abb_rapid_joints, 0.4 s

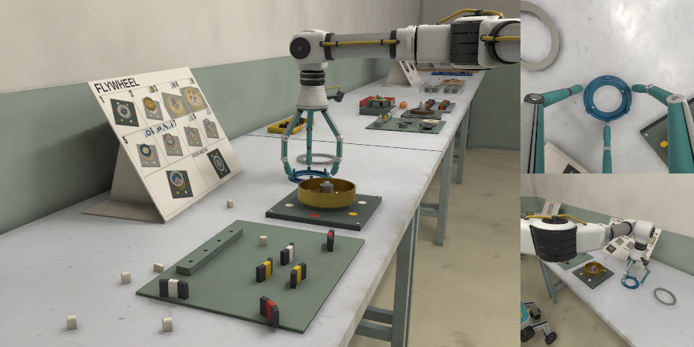R joints 96 64 -91 66 90 -88 -110, 618 -622 23, 0 0 -100, -38 93 0, 108, tips 0 -60 200, 52 30 200, -52 30 200. Torso joints 257. Base. Camera 207 598 356, 39 -88 -26, -91 -41 0
MoveAbsJ [95.7,63.8,-90.9,66.3,89.8,-87.7,-109.7], vmax, fine, tool0;
g_MoveTo 107.5;
Set_thumb [0.0,-60.2,199.7];
Set_index [52.2,30.3,199.8];
Set_middle [-52.0,29.8,200.0];
Set_torso [256.5];
Set_base [0.0,0.0,0.0];

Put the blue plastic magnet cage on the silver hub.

MoveAbsJ [94.9,63.7,-90.9,66.2,89.8,-86.9,-109.7], vmax, fine, tool0;
g_MoveTo 108.0;
Set_thumb [0.0,-60.0,199.9];
Set_index [52.7,30.7,199.9];
Set_middle [-52.4,29.9,200.0];
Set_base [0.0,-0.1,0.0];
